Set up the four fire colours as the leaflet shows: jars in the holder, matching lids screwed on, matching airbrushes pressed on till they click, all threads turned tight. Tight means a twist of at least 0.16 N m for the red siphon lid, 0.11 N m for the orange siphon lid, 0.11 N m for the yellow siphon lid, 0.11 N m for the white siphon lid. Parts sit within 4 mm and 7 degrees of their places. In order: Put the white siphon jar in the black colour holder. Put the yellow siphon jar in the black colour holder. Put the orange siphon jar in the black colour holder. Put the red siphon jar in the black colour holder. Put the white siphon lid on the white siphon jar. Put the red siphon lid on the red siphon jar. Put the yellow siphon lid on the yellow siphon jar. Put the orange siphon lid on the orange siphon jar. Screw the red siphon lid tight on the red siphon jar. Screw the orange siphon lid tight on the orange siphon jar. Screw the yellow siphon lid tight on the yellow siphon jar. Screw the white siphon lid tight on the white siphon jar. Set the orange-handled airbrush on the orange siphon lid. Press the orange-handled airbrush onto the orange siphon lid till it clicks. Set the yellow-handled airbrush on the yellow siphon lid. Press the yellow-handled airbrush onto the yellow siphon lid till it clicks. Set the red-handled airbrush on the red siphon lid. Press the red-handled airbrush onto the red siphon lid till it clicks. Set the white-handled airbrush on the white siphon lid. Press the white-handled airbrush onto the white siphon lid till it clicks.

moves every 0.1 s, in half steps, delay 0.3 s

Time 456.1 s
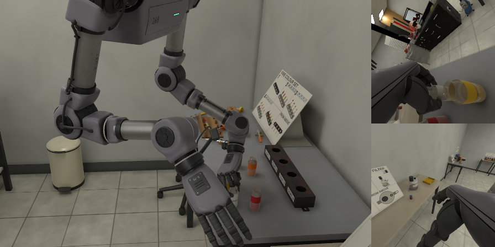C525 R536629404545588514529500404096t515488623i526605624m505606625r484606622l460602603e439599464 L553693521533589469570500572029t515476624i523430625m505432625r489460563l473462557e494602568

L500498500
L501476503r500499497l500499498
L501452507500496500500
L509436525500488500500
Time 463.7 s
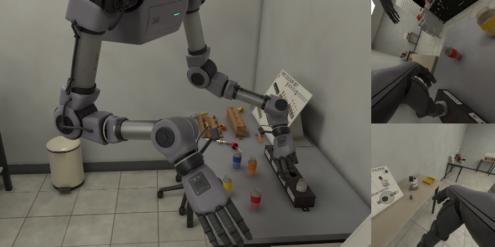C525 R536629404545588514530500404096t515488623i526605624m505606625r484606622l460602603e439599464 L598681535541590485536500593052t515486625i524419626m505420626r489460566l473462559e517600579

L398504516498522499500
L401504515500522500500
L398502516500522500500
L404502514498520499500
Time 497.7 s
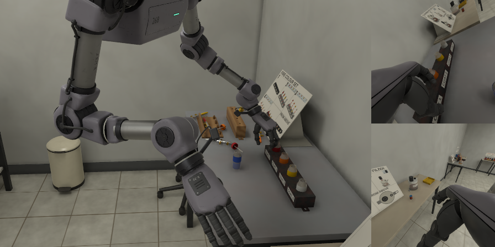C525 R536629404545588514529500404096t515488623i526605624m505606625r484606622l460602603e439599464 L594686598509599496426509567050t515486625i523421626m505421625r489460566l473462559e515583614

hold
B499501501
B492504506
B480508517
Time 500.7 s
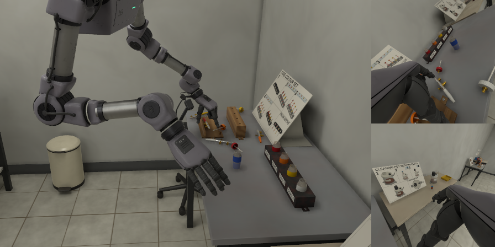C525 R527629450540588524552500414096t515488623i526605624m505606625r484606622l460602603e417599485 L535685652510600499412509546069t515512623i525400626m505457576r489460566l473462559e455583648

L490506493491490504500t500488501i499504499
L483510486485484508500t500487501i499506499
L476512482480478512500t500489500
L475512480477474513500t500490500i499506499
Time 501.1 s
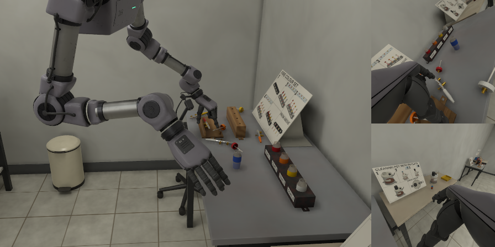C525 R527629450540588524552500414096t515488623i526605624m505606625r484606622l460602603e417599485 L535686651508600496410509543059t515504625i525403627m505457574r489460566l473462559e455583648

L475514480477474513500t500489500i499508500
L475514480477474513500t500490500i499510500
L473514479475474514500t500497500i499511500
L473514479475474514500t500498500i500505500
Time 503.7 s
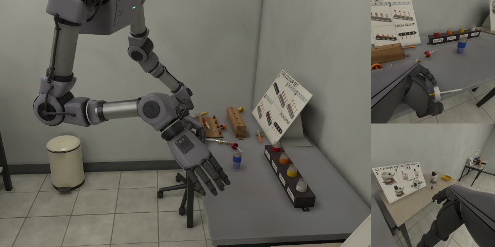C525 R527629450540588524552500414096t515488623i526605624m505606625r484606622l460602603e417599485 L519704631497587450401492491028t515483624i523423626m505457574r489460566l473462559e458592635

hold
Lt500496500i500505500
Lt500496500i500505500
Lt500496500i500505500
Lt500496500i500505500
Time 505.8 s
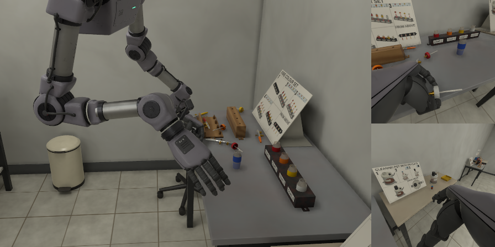C525 R527629450540588524552500414096t515488623i526605624m505606625r484606622l460602603e417599485 L519699631497587451401491491013t514474624i522435626m505456565r488459557l473461553e451590638

L514466491533502490500
L514470491535504489500
L513470493537504490500
L513472493537504490500
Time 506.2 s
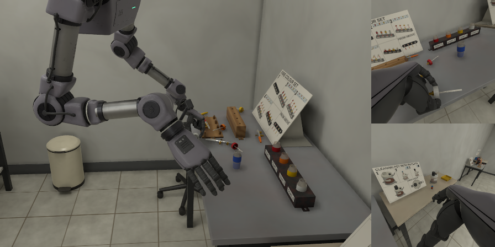C525 R527629450540588524552500414096t515488623i526605624m505606625r484606622l460602603e417599485 L521691631500596470400497492014t514474624i522434626m505455563r488458556l472460551e438589634

L513472493538504489500
L511472492540504490500t505483495r500499499l500499500
L509474491540504490500
L512474491539504491500
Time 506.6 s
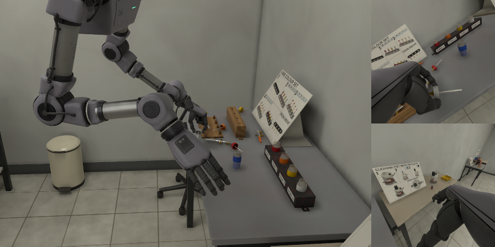C525 R527629450540588524552500414096t515488623i526605624m505606625r484606622l460602603e417599485 L524684631506600496400506495014t514474624i522434626m505455563r488458556l472460551e431591626

L511476492537504490500
L513474493537504490500
L512474495539504491500
L515472494539504491500
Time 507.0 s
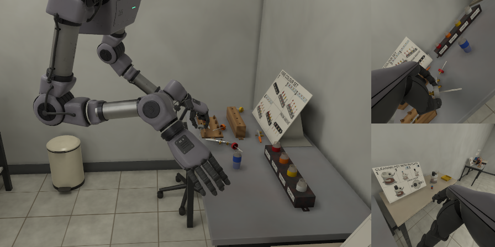C525 R527629450540588524552500414096t515488623i526605624m505606625r484606622l460602603e417599485 L526678630513596524401513501014t515474624i522434626m505455563r488457555l472460551e429591622

L512472495540504490500
L511474497537504490500
L512474495537504490500
L514474496539504491500
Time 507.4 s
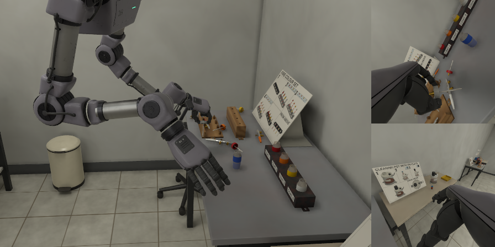C525 R527629450540588524552500414096t515488623i526605624m505606625r484606622l460602603e417599485 L529672630520585549402518508014t515474624i522434626m505455563r488457555l472460551e428592618

L512476495539504491500
L511478497536504492500
L513476498536504492500
L510480499531504494500t502483495
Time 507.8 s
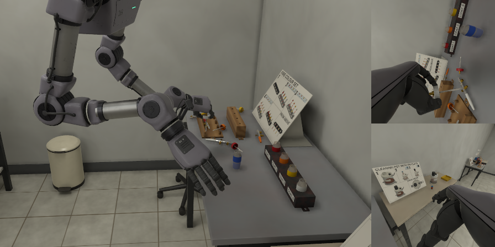C525 R527629450540588524552500414096t515488623i526605624m505606625r484606622l460602603e417599485 L532666630526567570404521516014t515474624i522434626m505455563r488457555l472460551e429594613

L506486497522502494500
L503492499514502496500
hold
hold
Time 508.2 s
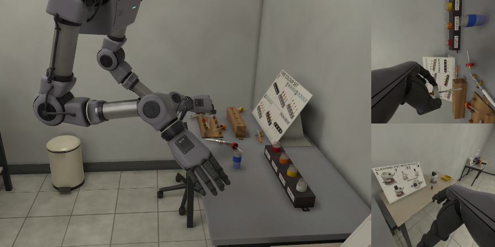C525 R527629450540588524552500414096t515488623i526605624m505606625r484606622l460602603e417599485 L534661630531549582405522523014t515474624i522434626m505455563r488457555l472460551e431596611

hold
hold
B504499496
B513496485
B525492471
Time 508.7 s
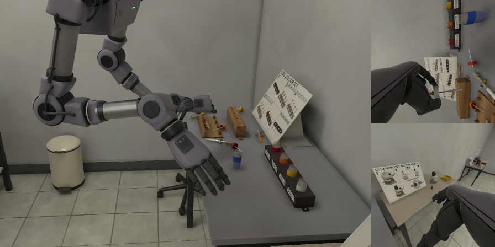C525 R527629450540588524552500414096t515488623i526605624m505606625r484606622l460602603e417599485 L534660630532546583405522524014t514474624i522434626m505455563r488457555l472460551e431596611

B537488457
B547485445
B555482436
B560480430
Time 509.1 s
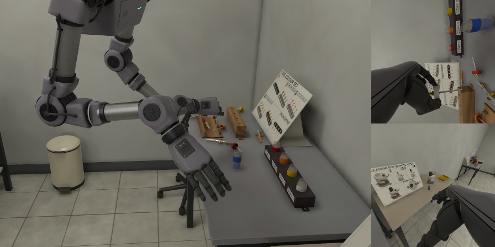C525 R528629440542588521545500411096t515488623i526605624m505606625r484606622l460602603e422599482 L549660619538546580408522531014t514474624i522434626m505455563r488457555l472460551e445596607

B562479428
Lt505483496i499517494 B561479428
B558480431
B551483439
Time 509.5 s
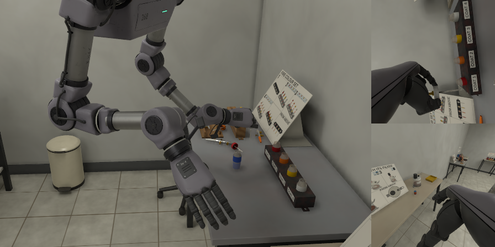C525 R529629412546588513527500404096t515488623i526605624m505606625r484606622l460602603e433599475 L585660583553546571416522549014t514474624i522434626m505455563r488457555l472460551e481596593

B543486448
B535489459
B522493474
B510497488
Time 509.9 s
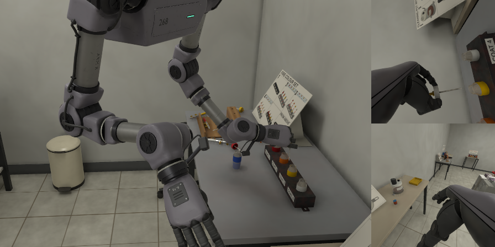C525 R525629386547588504508500400096t515488623i526605624m505606625r484606622l460602603e442599466 L612660544565546560426522564015t516475624i522435625m505455563r488457555l472460551e511596573

hold
Lt502482495
hold
hold
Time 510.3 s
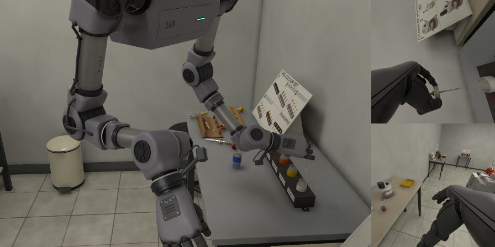C525 R523629380547588502504500400096t515488623i526605624m505606625r484606622l460602603e444599463 L617660534568546557429522567015t516475624i522435625m505455563r488457555l472460551e518596567

hold
L503506490504502505500
L506516481509504509500
L505536482507502508500
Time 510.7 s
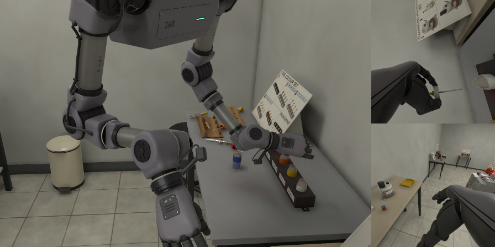C525 R523629380547588502504500400096t515488623i526605624m505606625r484606622l460602603e444599464 L617660534568546557429522567014t515475624i522435625m505455563r488457555l472460551e518596567

L501552494502500505500
L502556501496500507500
L503550504493500510500
L504546505489500512500
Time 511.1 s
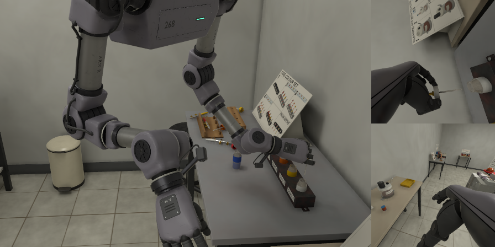C525 R523629380547588501504500400096t515488623i526605624m505606625r484606622l460602603e444599464 L618667531566547558429515569014t515475624i522435625m505455563r488457555l472460551e521598563

L503542504488500514500
L504538502489500512500
L504532502490500510500
L502518501
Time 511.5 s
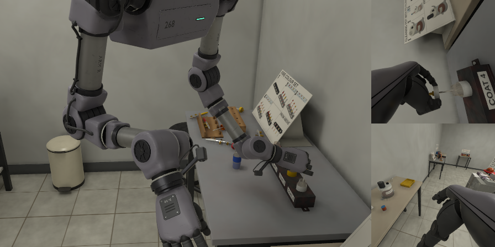C525 R523629380547588502504500400096t515488623i526605624m505606625r484606622l460602603e444599464 L618678532562556554428514568014t515475624i522435625m505455563r488457555l472460551e525599561

L501508503498500504500
hold
L500500500
hold
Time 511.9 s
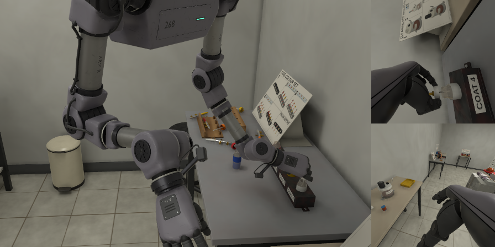C525 R523629380547588502504500400096t515488623i526605624m505606625r484606622l460602603e444599464 L619682532560562552427514567014t515475624i522435625m505455563r488457555l472460551e528599561

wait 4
L499500502
hold
hold
hold
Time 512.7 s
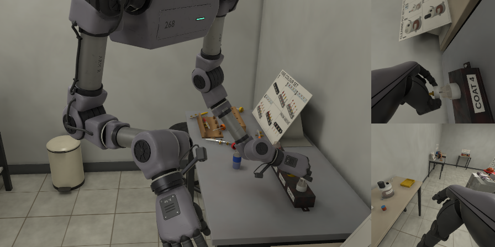C525 R523629380547588502504500400096t515488623i526605624m505606625r484606622l460602603e444599464 L618682532559562552427514567014t515475624i522435625m505455563r488457555l472460551e528599561

L497502501496500500500
L496504500493500501500
L496506500492500502500
L498506499
hold
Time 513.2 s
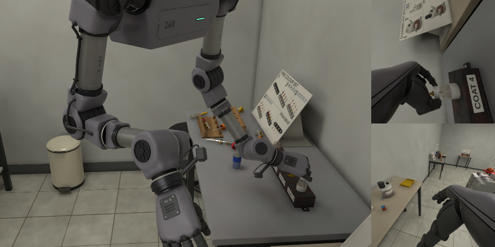C525 R523629380547588502504500400096t515488623i526605624m505606625r484606622l460602603e444599464 L618683532559563550427515567014t515475624i522435625m505455563r488457555l472460551e527599562

L498502499499500502500
L497500496
L497500496500500500500
L496502495502500496500
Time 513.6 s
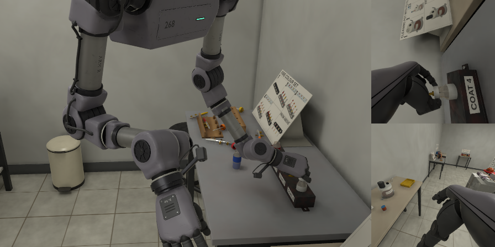C525 R523629380547588502504500400096t515488623i526605624m505606625r484606622l460602603e444599464 L617684532558565549427516566014t515475624i522435625m505455563r488457555l472460551e528599562

L496504498505500496500
L496504498507500492500
L496506498508500489500
L496506498512500486500
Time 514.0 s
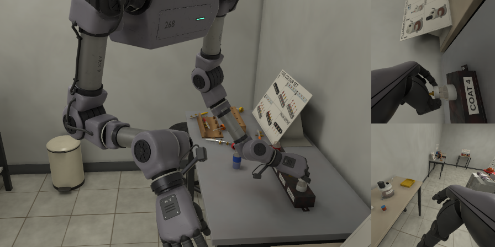C525 R523629380547588502504500400096t515488623i526605624m505606625r484606622l460602603e444599464 L617684531559563549427516567014t515475624i522435625m505455563r488457555l472460551e527599561

L499506497512500486500
L501506498511500488500
L500506500510500490500
L500504500
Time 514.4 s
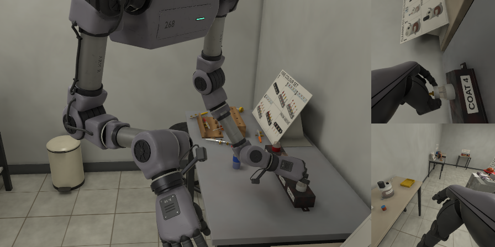C525 R523629380547588501504500400096t515488623i526605624m505606625r484606622l460602603e444599464 L616685531565554554429518568014t515475624i522435625m505455563r488457555l472460551e529601557

hold
hold
Lt505483495
hold
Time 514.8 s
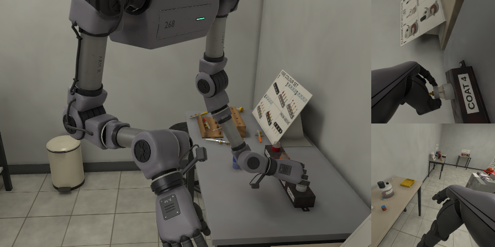C525 R523629380547588502504500400096t515488623i526605624m505606625r484606622l460602603e444599464 L617685531567548556430518569014t514475624i522435625m505455563r488457555l472460551e531601554

hold
hold
hold
hold
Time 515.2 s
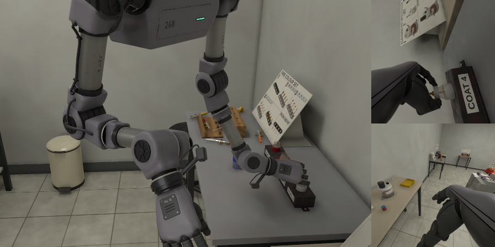C525 R523629380547588502504500400096t515488623i526605624m505606625r484606622l460602603e444599464 L617685531567548556430518569014t515475624i522435625m505455563r488457555l472460551e531601554

hold
hold
hold
hold
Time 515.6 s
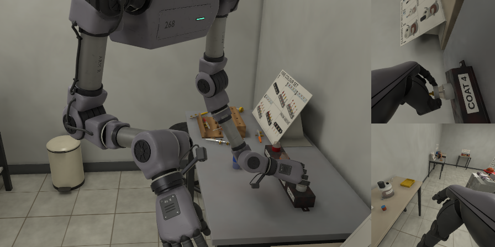C525 R523629380547588502504500400096t515488623i526605624m505606625r484606622l460602603e444599464 L617685531567548556430518569014t515475624i522435625m505455563r488457555l472460551e531601554

Lt503486497i499513496
Lt501495499i499505499
Lt500501500i500499500
hold
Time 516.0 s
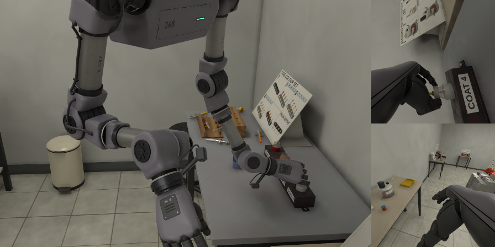C525 R523629380547588502504500400096t515488623i526605624m505606625r484606622l460602603e444599464 L617685531567548556430518569015t515475624i522435625m505455563r488457555l472460551e531601554

Lt500501500
Li500499500
Lt500502500i500498500
Lt501507500i501493500m500501503r500501503l500501502
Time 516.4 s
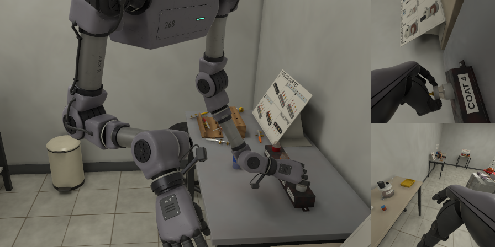C525 R523629380547588502504500400096t515488623i526605624m505606625r484606622l460602603e444599464 L617685531567548556430518569017t515476624i522433626m505455563r488457555l472460551e531601554

Li501492500m500500506r500501505l500501504
Lt500504500m500500506r500501505l500501504
Lt500501500i500498500m500500506r500501505l500501505
Lm500501505r500501505
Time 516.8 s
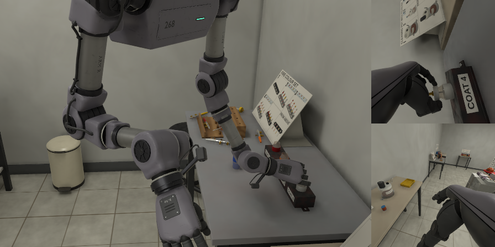C525 R523629380547588502504500400096t515488623i526605624m505606625r484606622l460602603e444599464 L617686531567548556430518569025t515482624i523427626m505456566r488458558l472460553e531601554

Lm500501504r500501504l500501503
Lr500501503l500501502
hold
Lm500500501
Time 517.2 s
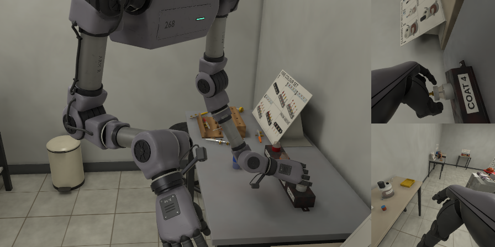C525 R523629380547588502504500400096t515488623i526605624m505606625r484606622l460602603e444599464 L617686531567548556430518569027t515483624i523425626m505457573r489459564l473461558e531601554

hold
L498498499
L490482493
L479464484498498499500t500501500i500499500
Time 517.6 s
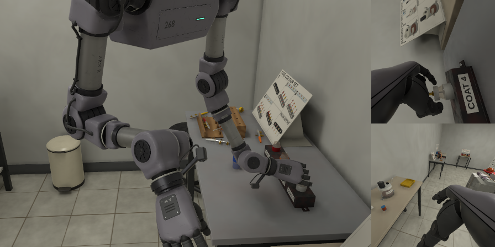C525 R523629380547588502504500400096t515488623i526605624m505606625r484606622l460602603e444599464 L617686531567548556430518569027t515483624i523425626m505457574r489460566l473462559e531601554

L475456480493494501500
L478458481485490503500
L489472487477486506500
L495486493471482507500
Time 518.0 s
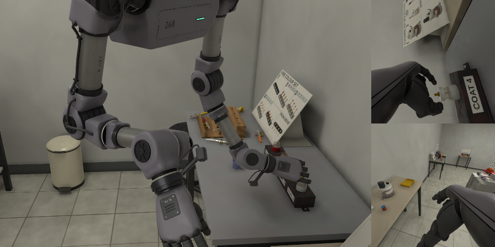C525 R523629380547588502504500400096t515488623i526605624m505606625r484606622l460602603e444599464 L613679528566550556428519567028t515483624i523424626m505457574r489460566l473462559e524600556

L498494495469480506500
L497494496469480506500
L497494496467478507500
L497494496467478507500
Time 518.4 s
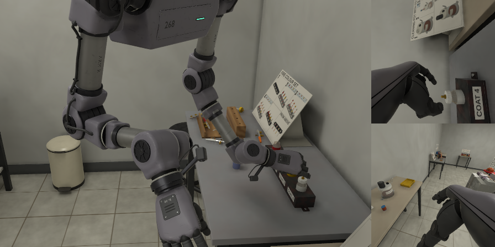C525 R523629380547588502504500400096t515488623i526605624m505606625r484606622l460602603e444599464 L611676526557564553420527553028t515484624i523424626m505457574r489460566l473462559e519599556

L499494497468480508500
L498494499470480509500
L496494498468480508500
L497496496468480508500
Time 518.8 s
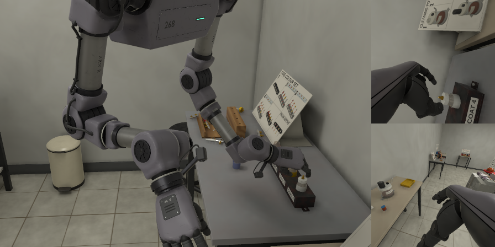C525 R523629380547588502504500400096t515488623i526605624m505606625r484606622l460602603e444599464 L610675525545578543411533533028t515484624i523424626m505457574r489460566l473462559e517599556

L496496498468480508500
L498494499469480506500
L498494499469480506500
L498496499468478508500
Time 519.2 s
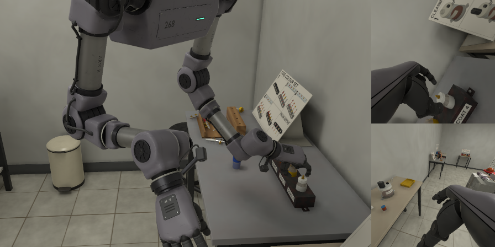C525 R523629380547588502504500400096t515488623i526605624m505606625r484606622l460602603e444599464 L609675524534589529406532511028t515484624i523424626m505457574r489460566l473462559e514598556

L496496498470480509500
L496496498468480508500
L497496501468480508500
L497498501469480506500
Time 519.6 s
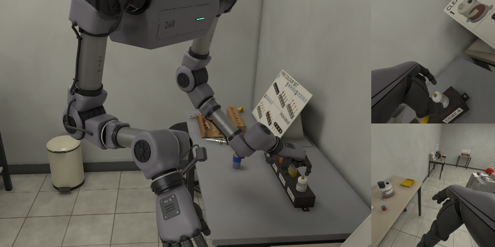C525 R523629380547588502504500400096t515488623i526605624m505606625r484606622l460602603e444599464 L608674523526596512404527490028t515484624i523424626m505457574r489460566l473462559e513598556

L496498498471480507500
L496498498473482508500
L498498499477484506500
L497498501484488505500
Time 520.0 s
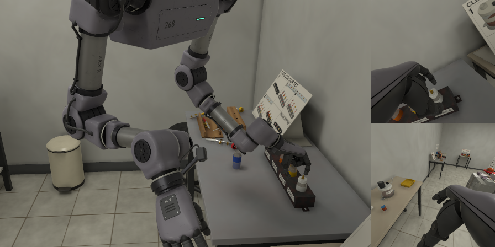C525 R523629380547588502504500400096t515488623i526605624m505606625r484606622l460602603e444599464 L607674522520598493406518471028t515484624i523424626m505457574r489460566l473462559e512597558

L498498499492494502500
hold
hold
B499500500
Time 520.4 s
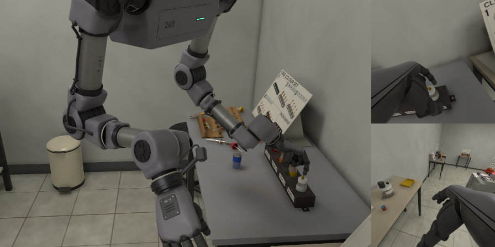C525 R523629380547588502504500400096t515488623i526605624m505606625r484606622l460602603e444599464 L607673522518597482409510461028t515484624i523424626m505457574r489460566l473462559e512597559

B496502500
B490506500
B483511500
B475515500
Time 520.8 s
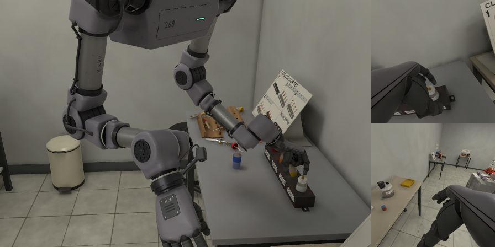C525 R523629380547588501504500400096t515488623i526605624m505606625r484606622l460602603e444599464 L607673522518597482409510461028t515484624i523424626m505457574r489460566l473462559e511597560

B468519500
B463523500
B457527500
B451530500
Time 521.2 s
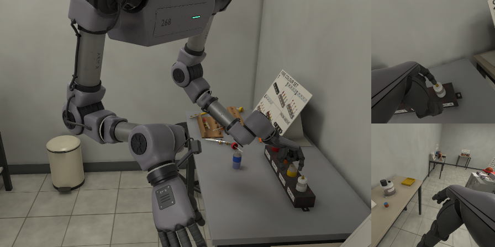C525 R519629391547588502504500400096t515488623i526605624m505606625r484606622l460602603e440599475 L603673533518597482409510461028t515484624i523424626m505457574r489460566l473462559e507597570

B446533500
B442535501
B440536501
B439537500
